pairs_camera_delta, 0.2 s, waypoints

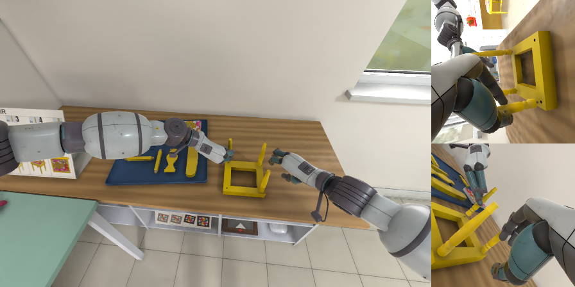R 247 97 693, -11 18 98, -60 -80 7, 46, tips 22 25 153, 30 91 154, 5 91 154. L 54 34 759, 58 -2 81, -70 -51 49, 5, tips 23 -39 154, 24 -73 155, 9 -55 82. Base. Head 6 46. Camera 685, 0 -69 -72

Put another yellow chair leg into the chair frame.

R: position x=+0 y=+0 z=+0 grip=+1 thumb thumb_x=+0 thumb_y=+0 thumb_z=+0 middle middle_x=+0 middle_y=+0 middle_z=+0 | L: position x=-1 y=+0 z=+0 rotation rx=+0.2 ry=-0.2 rz=+0.2 grip=-5 thumb thumb_x=+0 thumb_y=-6 thumb_z=-1 index index_x=+1 index_y=+5 index_z=-1 middle middle_x=+0 middle_y=+0 middle_z=+0 | base forward=+0 left=+0 turn_left=+0.0
